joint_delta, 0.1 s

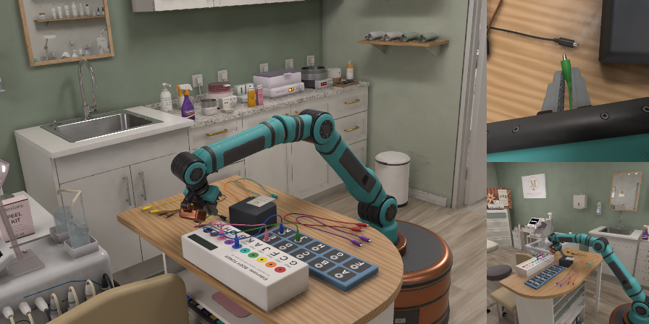R joints 6 36 60 -13 111 -27, 887 -139 59, -49 -16 -86, -32 95 0, 11. Base. Camera 1858 1048 740, -65 -69 -32, -71 70 -6

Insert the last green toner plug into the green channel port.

R500500496499506499489 B500500500
